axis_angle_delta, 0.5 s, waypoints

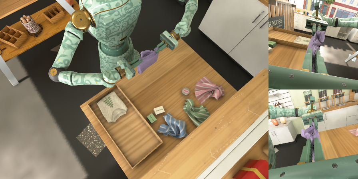R 472 -95 215, -1 99 -13, 100 1 0, 7. L 475 33 205, 1 -99 -15, -100 -1 0, 7. Base. Camera 829 -400 1011, -28 20 -94, 61 79 -1

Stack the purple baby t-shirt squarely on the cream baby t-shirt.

right position: 0.0 0.0 0.0; gripper: 0.5
left position: 0.0 0.1 -0.1; rotation: 0.35 0.61 0.71 0.1; gripper: 0.6
base: 0.0 -5.8 0.0
